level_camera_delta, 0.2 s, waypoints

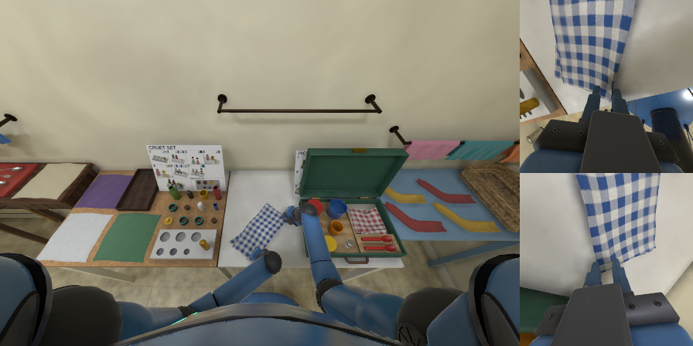R 142 900 397, -31 91 27, -70 -41 58, 24. L -25 903 196, -30 92 26, 70 40 -59, 24. Base. Head 0 50. Camera 932, 0 78 62, 100 0 0

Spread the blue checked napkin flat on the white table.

R502488499497500497500 L502488498497500497500 B500500500 E499500
